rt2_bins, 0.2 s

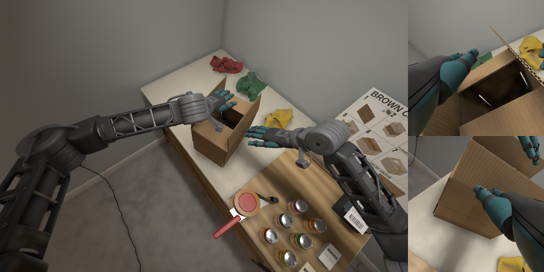R 495 -183 1035, -7 -10 -99, 59 80 -12, 30, tips 56 104 74, 27 144 97, 4 153 102, -18 145 97. L 598 23 1070, 13 -6 -99, -92 37 -15, 30, tips 56 -104 74, 27 -144 97, 4 -153 102, -18 -145 97. Base. Head 10 62. Camera 223 11 1598, 46 8 -88, 17 -98 0

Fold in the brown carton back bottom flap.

0 130 128 147 128 128 129 178 128 128 128 128 128 128 128 128 128 128 128 128 138 129 108 125 119 130 176 128 128 128 128 128 128 128 128 128 128 128 128 128 128 128 128 128
